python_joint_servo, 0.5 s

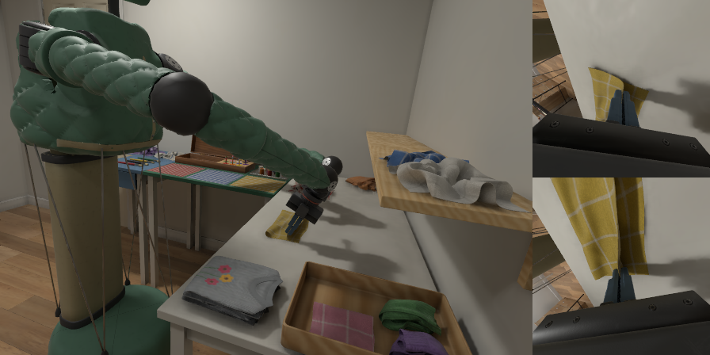R joints 80 17 -108 77 -75 82 -32, 759 10 811, -41 -5 -91, 91 -3 -41, 2. L joints 47 39 -56 84 -92 97 128, 758 227 812, -40 -35 -85, 91 -6 -41, 2. Torso joints 756. Base. Camera 931 -849 1213, -29 92 -25, 94 32 8
right.servo_j([1.399, 0.304, -1.888, 1.347, -1.316, 1.436, -0.559])
right.gripper.move(0.002)
left.servo_j([0.815, 0.680, -0.973, 1.469, -1.600, 1.691, 2.228])
left.gripper.move(0.002)
torso.move(0.756)
base.move(0.000, 0.000, 0.000)

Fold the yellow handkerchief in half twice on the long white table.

right.servo_j([1.402, 0.297, -1.888, 1.327, -1.318, 1.443, -0.569])
right.gripper.move(0.020)
left.servo_j([0.825, 0.671, -0.974, 1.446, -1.598, 1.696, 2.217])
left.gripper.move(0.023)
